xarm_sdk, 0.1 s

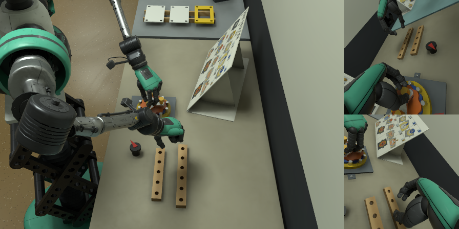R 360 -299 128, 3 1 -100, 94 35 3, 30, tips 15 24 124, 23 69 125, 6 70 125, -10 40 66, -22 39 60. L 355 -55 88, 2 -3 -100, -38 92 -3, 14, tips 15 -30 124, 24 -59 125, 5 -59 125, -10 -43 56, -22 -42 51. Base. Camera 141 -1041 1051, 21 67 -72, 95 -30 0
right.set_servo_cartesian([360.0, -299.2, 128.5, 178.5, 0.1, 110.4])
right.set_gripper_position(267)
right.move_thumb(14.6, 24.0, 124.1)
right.move_index(23.3, 68.7, 124.9)
right.move_middle(6.1, 69.5, 125.2)
right.move_ring(-10.3, 39.7, 65.6)
right.move_little(-21.7, 38.9, 59.8)
left.set_servo_cartesian([355.5, -54.9, 87.7, -178.1, 0.5, -157.7])
left.set_gripper_position(125)
left.move_thumb(15.2, -29.7, 124.5)
left.move_index(23.7, -58.7, 125.0)
left.move_middle(5.3, -59.0, 124.9)
left.move_ring(-10.0, -42.9, 56.2)
left.move_little(-21.9, -41.7, 51.2)
base.move(0.0, 0.0, 0.0)

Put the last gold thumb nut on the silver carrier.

right.set_servo_cartesian([359.3, -299.2, 128.8, 178.4, 0.0, 110.4])
right.set_gripper_position(264)
right.move_thumb(14.7, 23.8, 124.1)
right.move_index(23.3, 68.8, 124.9)
right.move_middle(6.1, 68.9, 125.2)
right.move_ring(-9.9, 39.9, 65.2)
right.move_little(-21.1, 39.6, 59.3)
left.set_servo_cartesian([355.4, -56.0, 88.0, -177.9, 0.3, -157.6])
left.set_gripper_position(135)
left.move_thumb(14.9, -30.5, 124.0)
left.move_index(23.7, -60.8, 124.4)
left.move_middle(5.4, -60.7, 125.1)
left.move_ring(-10.1, -41.6, 56.1)
left.move_little(-21.6, -41.7, 51.2)
base.move(-0.1, -0.1, 0.0)
